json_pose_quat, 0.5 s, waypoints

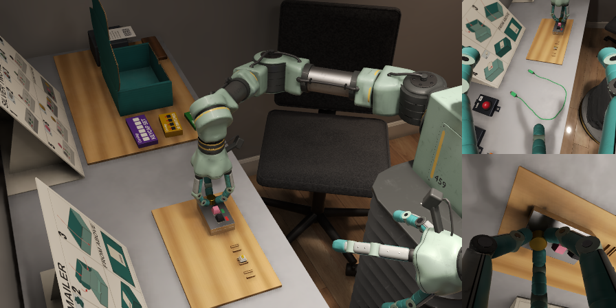R 514 -324 54, 2 1 -100, 12 99 1, 18, tips 0 -18 146, 14 7 147, -15 9 147. L 439 184 343, 33 -76 -56, -82 -53 23, 142, tips 0 82 147, 71 -41 147, -71 -41 147. Base. Camera 887 660 1040, -31 -71 -63, -92 39 0
{"right": {"position": [0.514, -0.324, 0.054], "rotation": [0.009, 0.060, 0.998, 0.006], "gripper": 0.018, "thumb": [0.000, -0.018, 0.146], "index": [0.014, 0.007, 0.147], "middle": [-0.015, 0.009, 0.147]}, "left": {"position": [0.439, 0.184, 0.343], "rotation": [0.311, 0.800, -0.374, 0.352], "gripper": 0.142, "thumb": [0.000, 0.082, 0.147], "index": [0.071, -0.041, 0.147], "middle": [-0.071, -0.041, 0.147]}, "base": [0.000, 0.000, 0.000]}

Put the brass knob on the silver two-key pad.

{"right": {"position": [0.514, -0.324, 0.053], "gripper": 0.032, "thumb": [0.000, -0.024, 0.146], "index": [0.021, 0.012, 0.147], "middle": [-0.020, 0.012, 0.147]}, "left": {"position": [0.440, 0.184, 0.343], "rotation": [0.312, 0.800, -0.374, 0.352]}}
